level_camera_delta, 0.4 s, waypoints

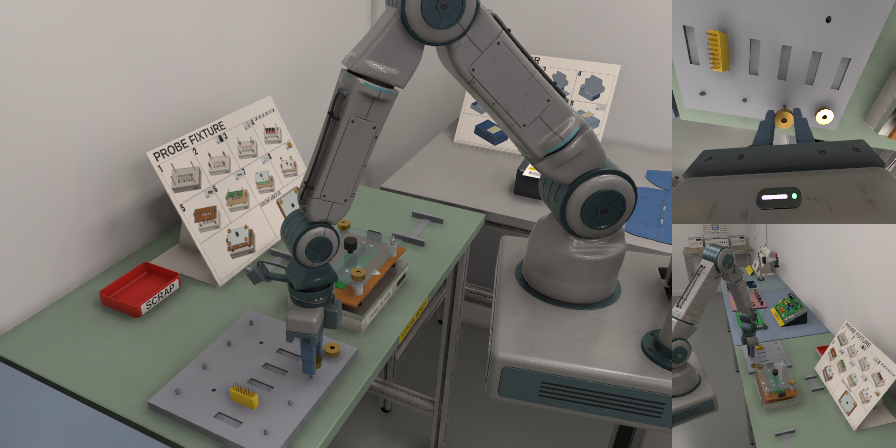R -37 669 764, 0 100 -1, 24 1 97, 25. Base. Camera 725, 0 48 88, 100 0 0

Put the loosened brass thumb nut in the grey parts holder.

R500506500500501500497 B500500500
